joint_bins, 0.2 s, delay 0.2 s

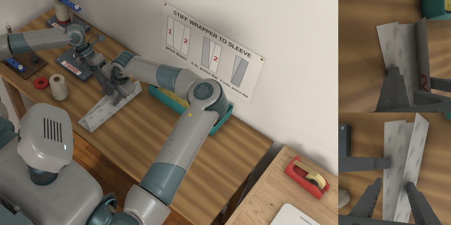R joints 107 1 -106 96 -76 54 -83, 521 198 56, 3 32 -95, -9 -94 -32, 53. L joints 72 61 -72 106 109 -71 37, 560 240 16, -2 -58 -81, -4 -81 58, 0. Torso joints 560. Base. Camera -210 -500 1340, 51 30 -81, 57 -82 5

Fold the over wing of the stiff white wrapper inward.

124 127 125 128 123 125 130 106 128 128 128 128 128 128 128 0 128 128 128 128
